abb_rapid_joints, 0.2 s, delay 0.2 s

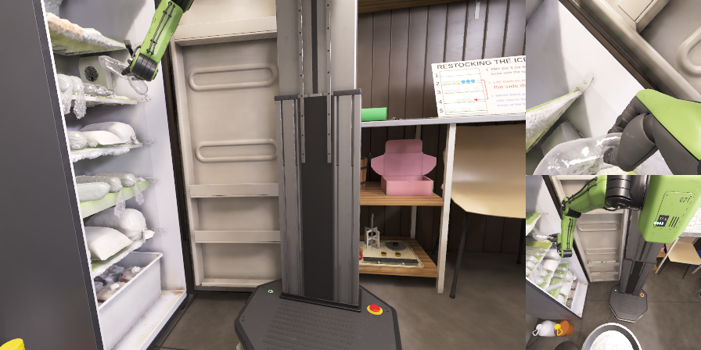R joints -54 57 78 -105 -133, -60 -714 1098, -11 -99 -7, -97 9 23, 2, tips 12 29 124, 21 43 123, 5 49 125, -13 60 121. Torso joints 912. Base. Camera 818 150 882, -92 -35 -19, -35 94 -5
MoveAbsJ [-53.6,56.6,77.8,-105.4,-132.8], vmax, fine, tool0;
g_MoveTo 1.7;
Set_thumb [11.7,29.4,124.4];
Set_index [20.9,43.1,123.0];
Set_middle [4.9,49.1,125.4];
Set_ring [-12.8,60.4,120.7];
Set_torso [912.4];
Set_base [0.0,0.0,0.0];

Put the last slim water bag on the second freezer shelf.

MoveAbsJ [-43.5,57.8,60.4,-93.3,-142.1], vmax, fine, tool0;
g_MoveTo 0.0;
Set_thumb [16.9,53.2,116.7];
Set_index [19.3,34.8,119.1];
Set_middle [4.2,42.7,121.7];
Set_ring [-12.6,60.0,121.0];
Set_base [0.1,0.0,0.0];
